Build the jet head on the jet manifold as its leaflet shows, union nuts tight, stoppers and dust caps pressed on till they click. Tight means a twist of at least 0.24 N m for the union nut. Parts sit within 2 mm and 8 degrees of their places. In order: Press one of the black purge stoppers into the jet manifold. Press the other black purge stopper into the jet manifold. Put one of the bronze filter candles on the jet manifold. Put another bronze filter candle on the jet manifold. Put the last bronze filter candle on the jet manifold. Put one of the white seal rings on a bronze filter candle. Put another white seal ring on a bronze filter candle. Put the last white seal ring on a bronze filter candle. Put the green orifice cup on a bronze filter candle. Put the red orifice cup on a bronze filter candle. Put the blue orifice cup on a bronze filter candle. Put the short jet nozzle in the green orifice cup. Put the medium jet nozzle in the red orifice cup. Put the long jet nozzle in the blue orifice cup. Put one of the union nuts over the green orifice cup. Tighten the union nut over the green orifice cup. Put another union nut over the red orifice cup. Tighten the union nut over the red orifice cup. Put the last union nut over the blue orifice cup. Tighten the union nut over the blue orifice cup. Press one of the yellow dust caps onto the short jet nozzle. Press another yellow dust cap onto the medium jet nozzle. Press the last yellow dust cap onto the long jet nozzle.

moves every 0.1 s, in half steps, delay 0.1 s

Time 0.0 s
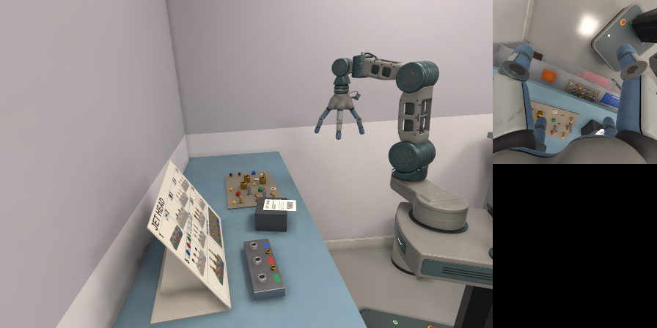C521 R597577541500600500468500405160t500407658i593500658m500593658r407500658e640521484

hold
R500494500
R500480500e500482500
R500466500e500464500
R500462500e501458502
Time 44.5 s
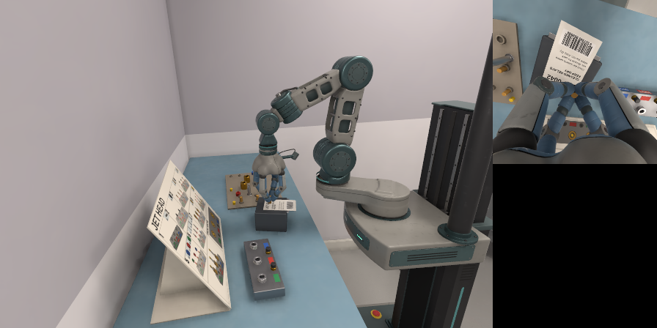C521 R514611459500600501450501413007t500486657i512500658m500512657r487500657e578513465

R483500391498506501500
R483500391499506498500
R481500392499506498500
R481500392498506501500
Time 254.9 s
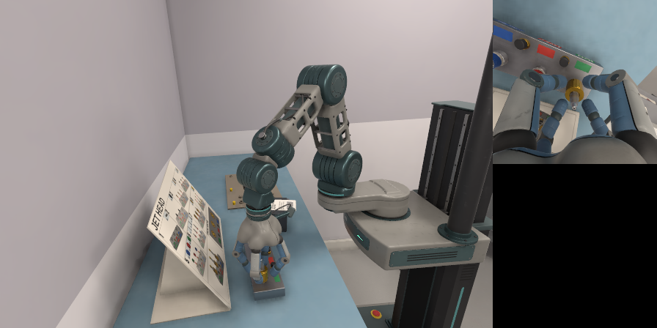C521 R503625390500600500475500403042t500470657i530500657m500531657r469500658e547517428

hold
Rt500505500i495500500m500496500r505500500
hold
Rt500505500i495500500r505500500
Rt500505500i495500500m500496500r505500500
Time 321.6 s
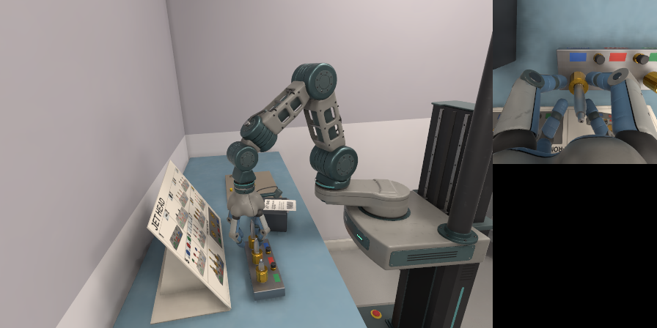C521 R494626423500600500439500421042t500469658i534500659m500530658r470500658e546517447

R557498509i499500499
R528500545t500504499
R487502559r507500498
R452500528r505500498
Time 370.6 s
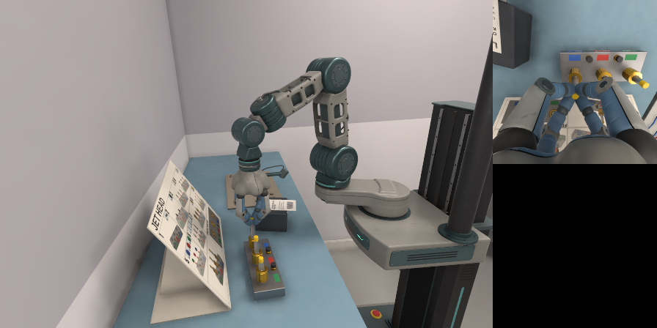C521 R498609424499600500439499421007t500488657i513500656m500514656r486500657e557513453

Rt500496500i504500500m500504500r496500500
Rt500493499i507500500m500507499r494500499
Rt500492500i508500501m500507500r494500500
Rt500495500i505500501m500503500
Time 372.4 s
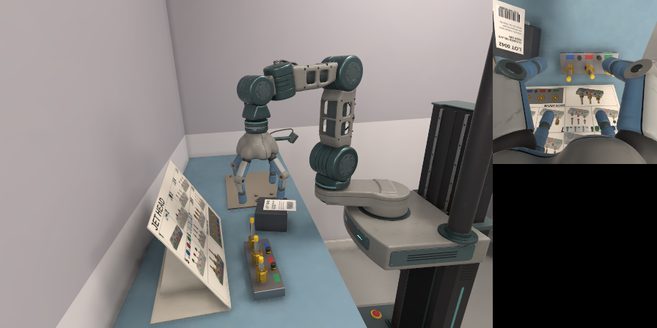C521 R505581419499600500439499421119t500431658i569500657m500569658r431500657e567513456

R566498457
R557506462
R540512473
R524514485
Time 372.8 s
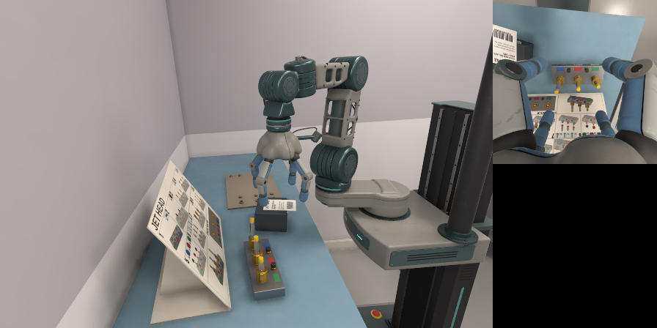C521 R518580411499600500439499421119t500431658i569500657m500569658r431500657e573514459

R510510494
hold
R500500500
hold
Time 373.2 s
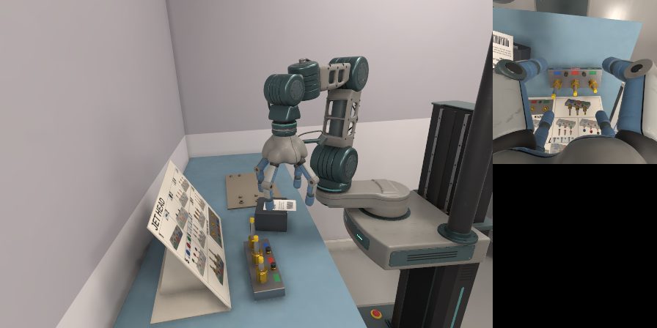C521 R520582410499600500439500421119t500431658i569500657m500569658r431500657e573514459

hold
hold
hold
hold
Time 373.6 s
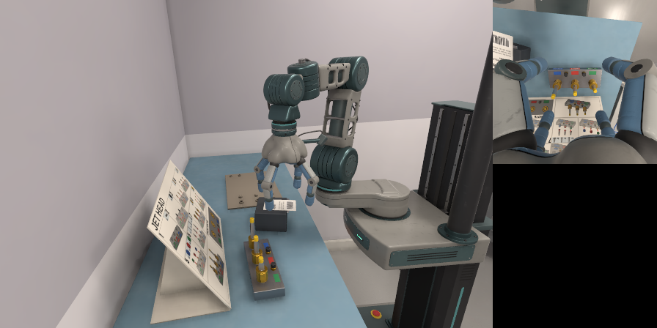C521 R520582410499600500439500421119t500431658i569500657m500569658r431500657e573514459

hold
hold
hold
hold
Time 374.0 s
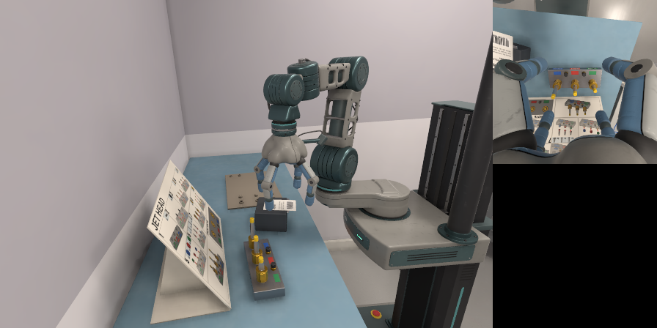C521 R520582410499600500439500421119t500431658i569500657m500569658r431500657e573514459

done
